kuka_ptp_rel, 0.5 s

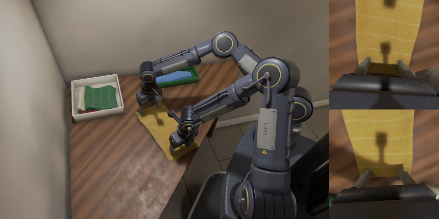R joints -1 70 23 58 -42 69 -121, 603 -71 14, -6 3 -100, 44 90 0, 80. L joints -66 64 -53 116 59 34 -48, 388 34 14, 9 -4 -99, -44 -90 0, 79. Torso joints 459. Base. Camera 233 519 889, 28 -56 -78, -87 -49 4

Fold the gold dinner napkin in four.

R: PTP_REL {A1 -3.60, A2 3.91, A3 1.79, A4 -5.27, A5 -1.92, A6 3.19, A7 -11.67}
L: PTP_REL {A1 -6.79, A2 4.07, A3 -2.24, A4 0.08, A5 3.09, A6 2.78, A7 17.47}
L: GRIP(79.5)
